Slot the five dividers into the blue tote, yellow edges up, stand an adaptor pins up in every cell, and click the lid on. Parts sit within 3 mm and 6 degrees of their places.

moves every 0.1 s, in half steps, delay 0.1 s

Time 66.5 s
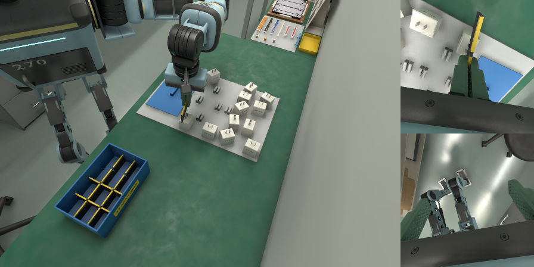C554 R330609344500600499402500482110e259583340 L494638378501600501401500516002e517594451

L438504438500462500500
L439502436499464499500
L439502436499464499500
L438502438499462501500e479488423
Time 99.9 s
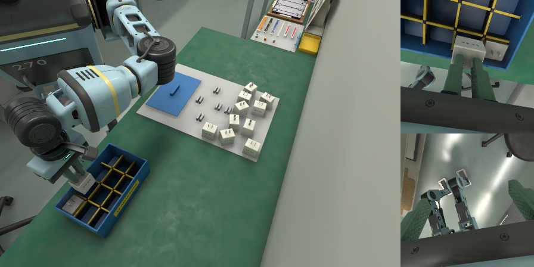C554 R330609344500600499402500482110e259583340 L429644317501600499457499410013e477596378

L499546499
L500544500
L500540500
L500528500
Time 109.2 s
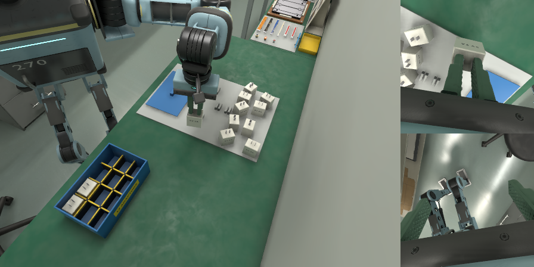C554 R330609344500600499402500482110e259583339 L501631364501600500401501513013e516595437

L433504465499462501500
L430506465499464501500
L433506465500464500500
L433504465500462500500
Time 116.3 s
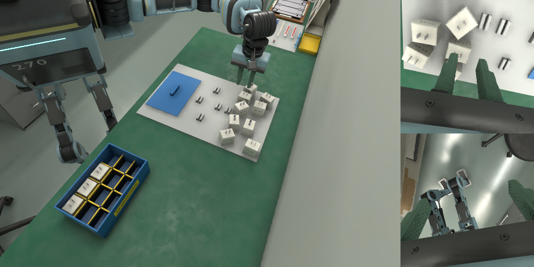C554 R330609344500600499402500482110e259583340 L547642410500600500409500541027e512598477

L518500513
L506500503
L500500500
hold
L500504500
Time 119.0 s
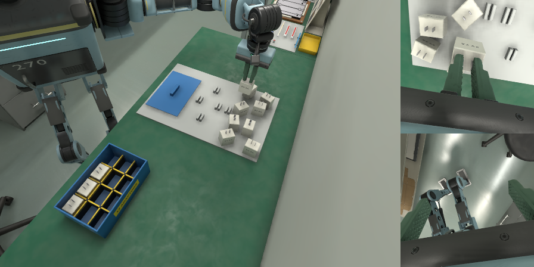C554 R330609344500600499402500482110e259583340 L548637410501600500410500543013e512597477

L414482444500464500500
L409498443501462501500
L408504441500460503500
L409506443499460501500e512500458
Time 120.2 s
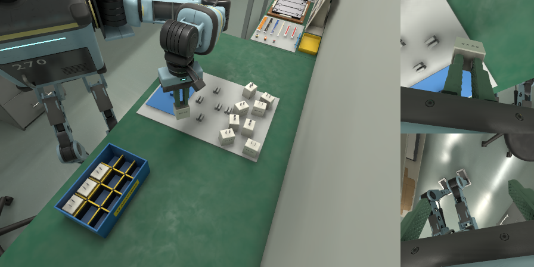C554 R330609344500600499402500482110e259583340 L490634373501600500408501461013e517599442

L411504441499460501500e479498406
L408504441500462500500e474482406
L408504441500462500500e469470413
L409504443499462501500
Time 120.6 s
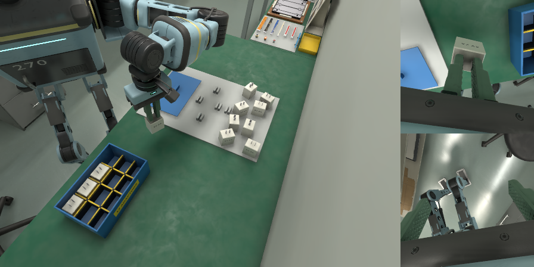C554 R330609344500600499402499482110e259583339 L470635361500600501423501436013e512598422

L412504443499460501500
L414506444500462500500
L419504447500466500500
L436502459500474500500
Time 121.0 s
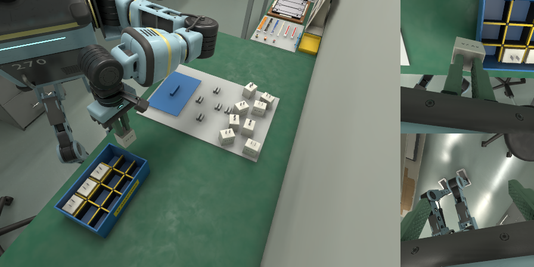C554 R330609344500600499402499482110e259583340 L450636348500600501444501417013e503595402

L457502472499482501500
L479500487499490501500
hold
L500500500
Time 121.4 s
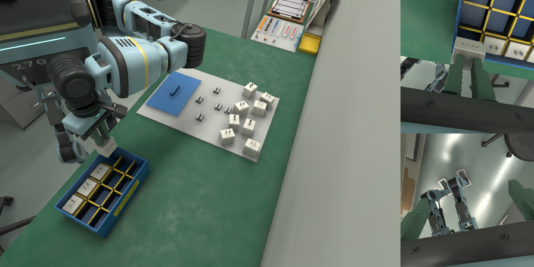C554 R330609344500600499402500482110e259583340 L440636342500600501457501410013e495595393

hold
L500502500
L500516500
L501532499499500499500
L501544499
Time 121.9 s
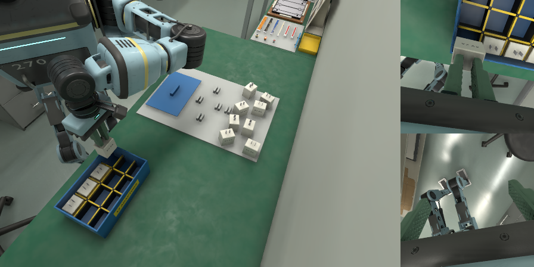C554 R330609344500600499402500482110e259583340 L440638341500600500457500410013e496595393

L503550500
L501550501e504520504
L500546500e503516503
L499542499
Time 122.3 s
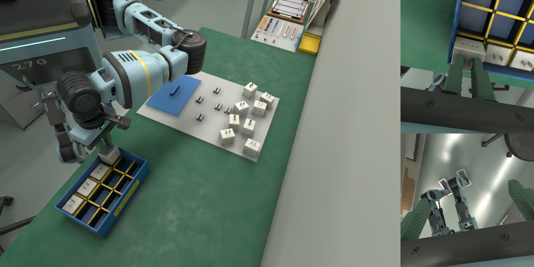C554 R330609344500600499402500482110e259583340 L440648341501600500457500410013e496600394

L500540500
L500530500
L500518500
L500508500
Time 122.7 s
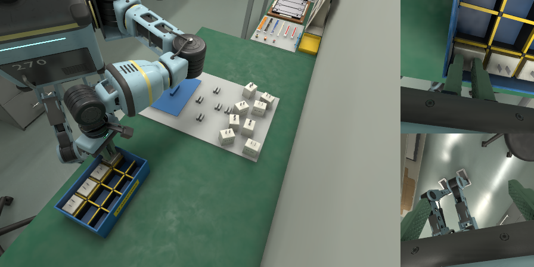C554 R330609344500600499402500482110e259583340 L440656341501600500457500410013e496604394

hold
hold
L500502500500500500510
L500502500500500500507
hold
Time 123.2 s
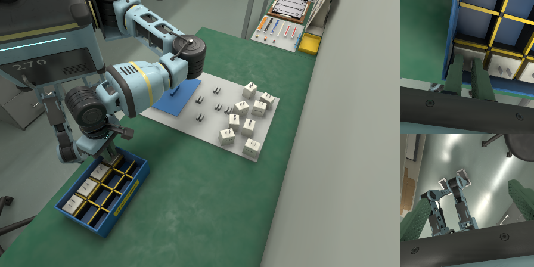C554 R330609344500600499402500482110e259583340 L440657341500600500457500410014e496605394

hold
hold
hold
L500478500
L501452501
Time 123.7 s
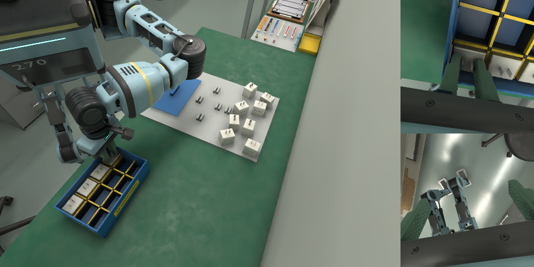C554 R330609344500600499402500482110e259583340 L440657341501600500457500410020e496605394

L511426506500498500500
L525418512500496500507
L557436525500494500500
L585464537500492500500
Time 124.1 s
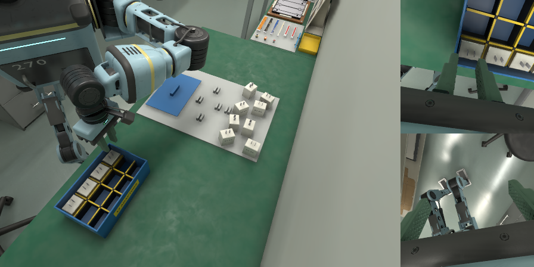C554 R330609344500600499402500482110e259583340 L444642343501600499459500409027e498598396

L602488543501490501500
L602498543501488501500e546500583
L601504545501488499500e541498586
L601504545501488499500e534498584
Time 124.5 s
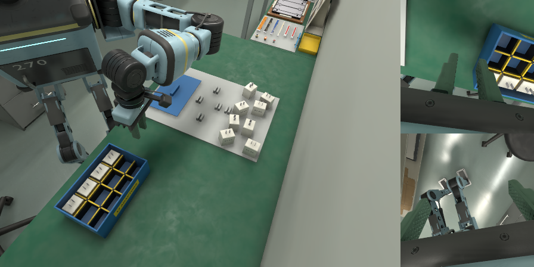C554 R330609344500600499402500482110e259583340 L466639352500600500466500406027e509597413

L602506543500488500500
L602506543500490500500
L602504543500490500500
L602504543501488499500
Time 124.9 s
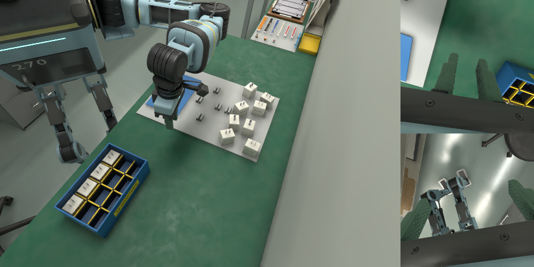C554 R330609344500600499402500482110e259583340 L488640362500600500474500403027e515597431

L601506545501488499500
L601506545500488500500
L602504543500488500500
L601504542500490500500
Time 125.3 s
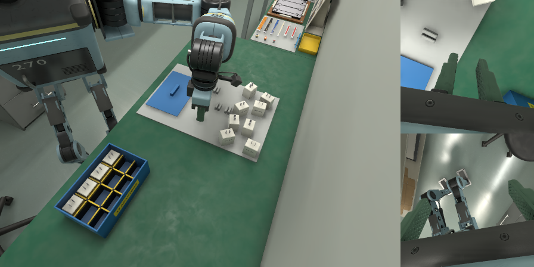C554 R330609344500600499402500482110e259583340 L511641372500600500483500401027e517599446

L598506542500490500500
L591506540500490497500e499492531
L570504530500492497500
L548500521500494500500
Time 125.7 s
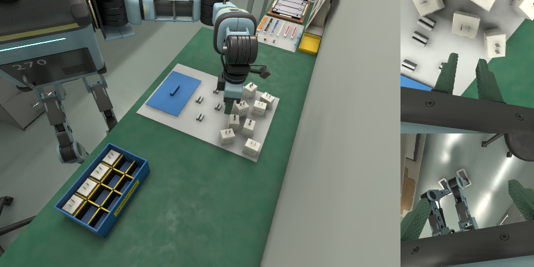C554 R330609344500600499402500482110e259583340 L531642381500600501491500400027e517598455

L524502510
hold
L500500500
hold
L501502499
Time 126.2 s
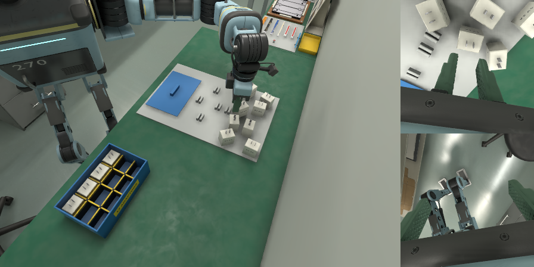C554 R330609344500600499402500482110e259583340 L536643383500600501492500400027e517598456

L503516497
L504534496
L506548497
L506554497
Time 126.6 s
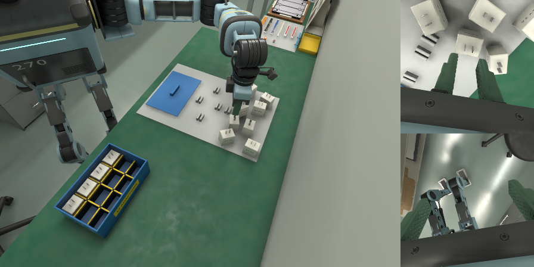C554 R330609344500600499402500482110e259583340 L536647382500600501492501400027e517599456

L504546499
L501532499
L500518500
hold
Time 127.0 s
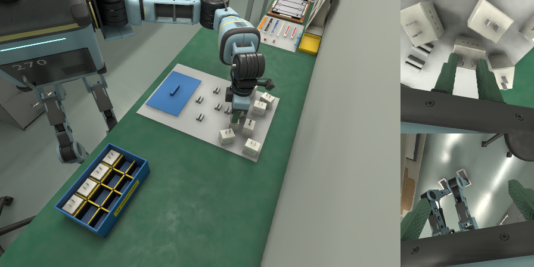C554 R330609344500600499402500482110e259583340 L537656382500600501492501400027e517601456

hold
L500498500500500500473
hold
hold
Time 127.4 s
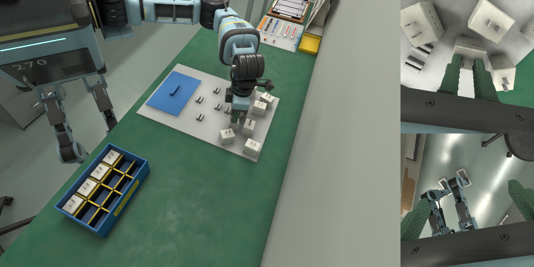C554 R330609344500600499402500482110e259583340 L537657382500600501492501400014e517602456

hold
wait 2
L499478499
L500452500
L500422500
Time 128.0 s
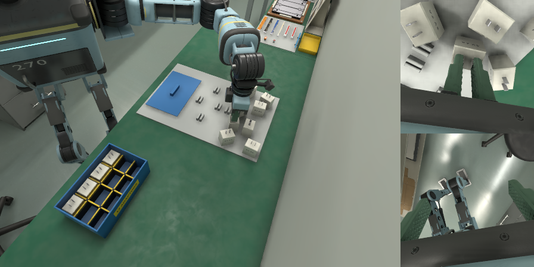C554 R330609344500600499402500482110e259583340 L537655382500600501492501400013e517601456

L496406498
L474412481500502500500
L449430461500504500500
L429460443501508499500e501480449
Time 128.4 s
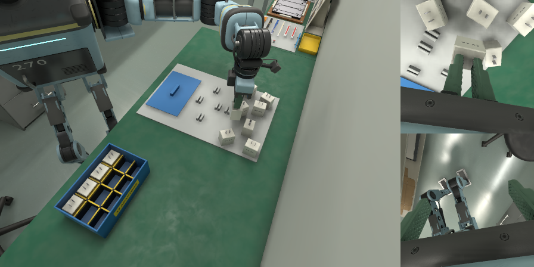C554 R330609344500600499402500482110e259583339 L535637380500600500492500400013e517598454

L418482435501510499500
L414496433500508500500
L412504434499508501500
L412506432499508501500
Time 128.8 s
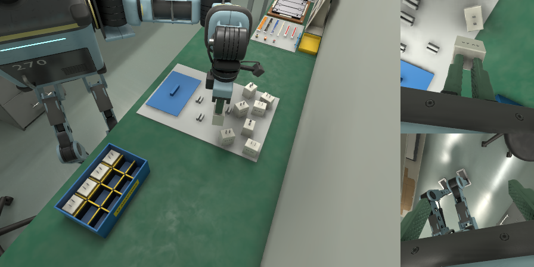C554 R330609344500600499402500482110e259583339 L518631367501600501486501401013e516595442

L412506432500510500500
L412504432500510500500
L414504433500508500500
L414504433500508500500e472492424
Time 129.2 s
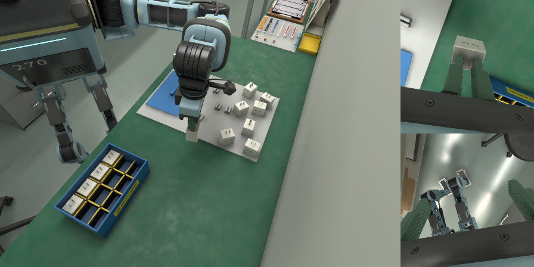C554 R330609344500600499402500482110e259583339 L499633352501600501479501402013e513595425

L412506432499508501500
L412504432499508501500
L414506433500510500500
L412504432500510500500
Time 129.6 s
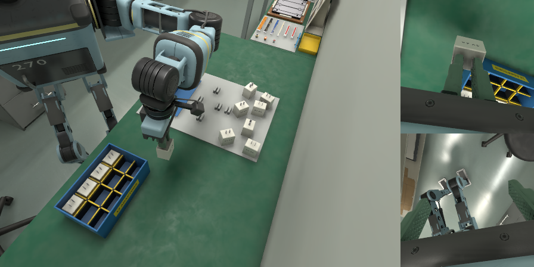C554 R330609344500600499402500482110e259583340 L480634337500600500473500404013e506594408

L412506432500508500500
L412506432500508500500
L412504432499510501500
L414504433499510501500
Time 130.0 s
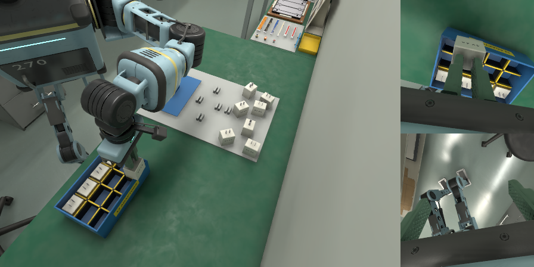C554 R330609344500600499402500482110e259583339 L461635322500600501467501406013e493594391

L415504435499508499500
L415504435499508499500
L421504440499508501500
L439504453499506501500
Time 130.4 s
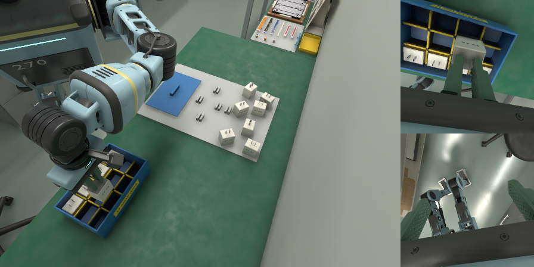C554 R330609344500600499402500482110e259583340 L442636308500600501460501408013e474593376

L461502468499504499500
L482500484
L494500494
L500500500499500501500
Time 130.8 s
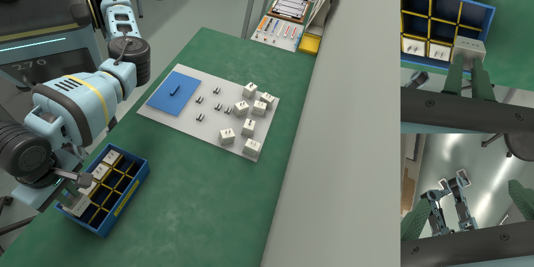C554 R330609344500600499402500482110e259583340 L432636301501600501457501410013e461592371

hold
hold
L503516500503500500500
L504532499
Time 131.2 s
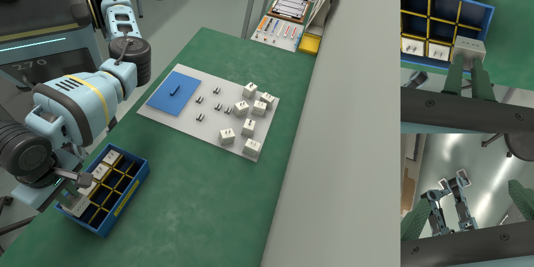C554 R330609344500600499402500482110e259583340 L432637301500600500457500410013e462592371

L504544499
L501548499
L500548500
L500548500
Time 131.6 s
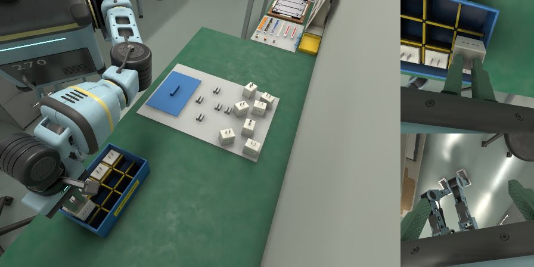C554 R330609344500600499402500482110e259583340 L433645300500600501457501410013e462597371

L500542500
L500540500
L500530500
L500518500
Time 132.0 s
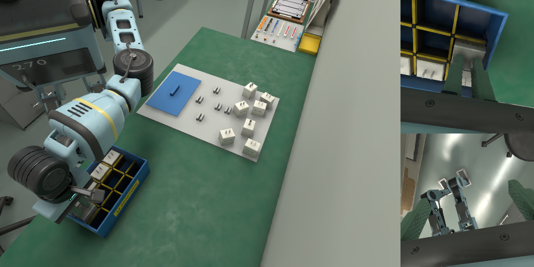C554 R330609344500600499402500482110e259583340 L433655300500600501457501410013e463602371

L500508500
L500502500
hold
hold
L500502500500500500510
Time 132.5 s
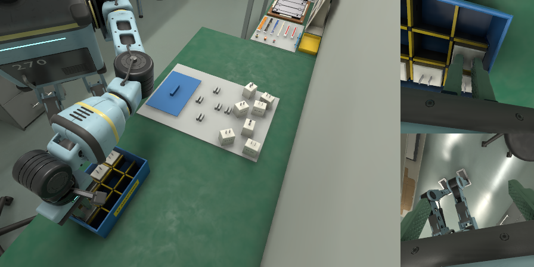C554 R330609344500600499402500482110e259583340 L433657300500600501457501410013e463603371

L500502500500500500507
hold
hold
hold
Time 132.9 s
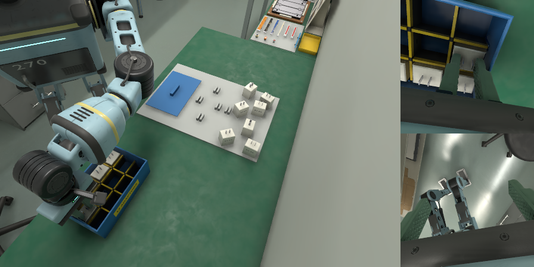C554 R330609344500600499402500482110e259583340 L433657300500600501457501410020e463603371

hold
L500476500
L501452501
L508428509500502500500
L521420519500504500507
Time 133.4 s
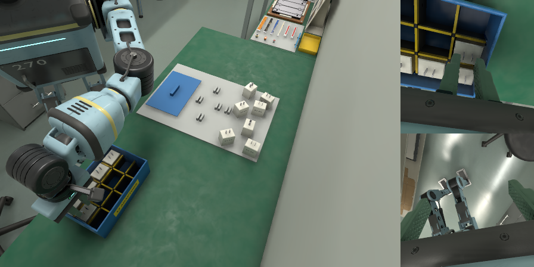C554 R330609344500600499402500482110e259583340 L433651301500600501457501410020e463601371

L546434539500508500500
L568462559500512500500
L582484571501512501500
L585496574501514501500
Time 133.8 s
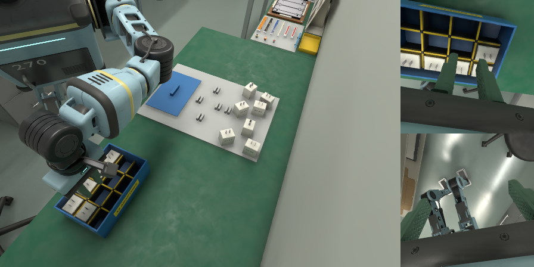C554 R330609344500600499402500482110e259583340 L444638310500600500451501413027e475595377

L583504573501514499500e585502568
L583504573501514499500e578500572
L583504573501514501500
L583504573501514501500
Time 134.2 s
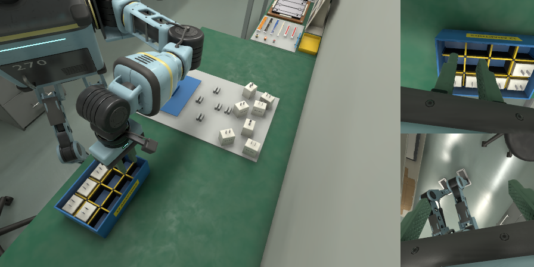C554 R330609344500600499402500482110e259583340 L462639326501600501442501418027e494595392

L583506573500514500500
L582504574500514500500
L582504574501514499500
L583502573501514499500
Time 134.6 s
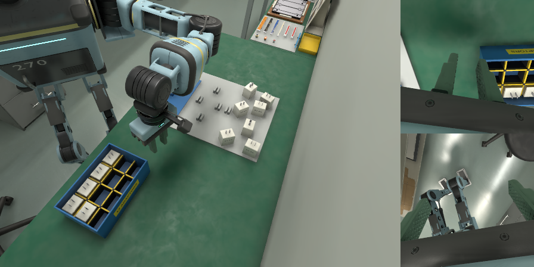C554 R330609344500600499402500482110e259583340 L480639342500600500434500425027e507597410

L583502573501512501500
L583504573501512501500e526498588
L582504571500514500500
L582504571500514500500
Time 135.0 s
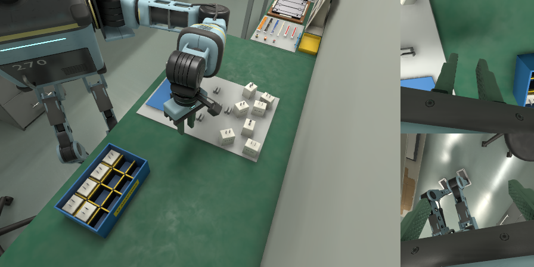C554 R330609344500600499402500482110e259583340 L498640358500600501427500432027e515598429

L580504572500514500500
L582504571500514500500
L582502571501514499500
L583502573501512499500
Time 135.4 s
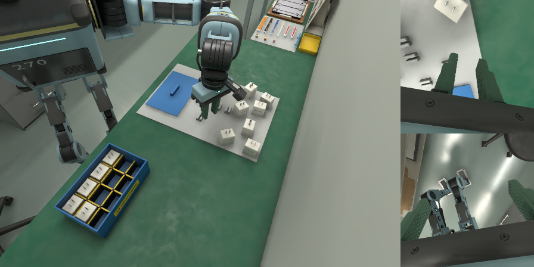C554 R330609344500600499402500482110e259583340 L516641373500600500420500440027e517599447

L583504573500512500500
L582504571500514500500
L579502568500514500500
L572502564499512499500
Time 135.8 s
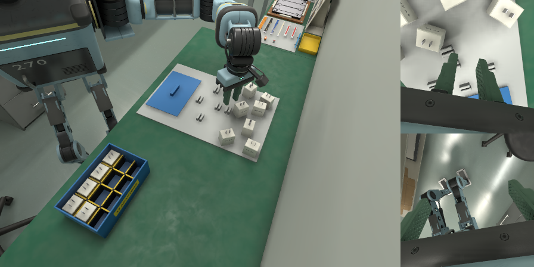C554 R330609344500600499402500482110e259583340 L534641389500600501414500449027e516599462

L556502549499510499500
L537502533
L519502517501502499500
L507500504
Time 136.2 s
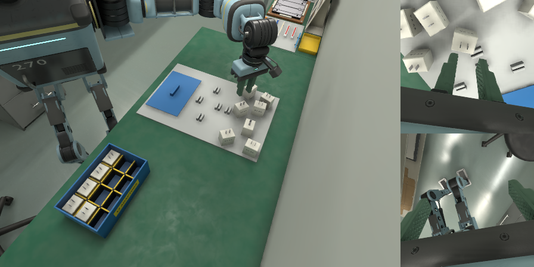C554 R330609344500600499402500482110e259583340 L545642399500600500411500454027e515599469

hold
hold
L500518500
L501538499
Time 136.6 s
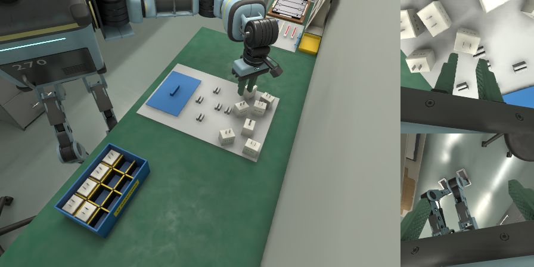C554 R330609344500600499402500482110e259583340 L545642399501600500411501454027e515599469

L501552499
L501556499
L501548499
L500534500
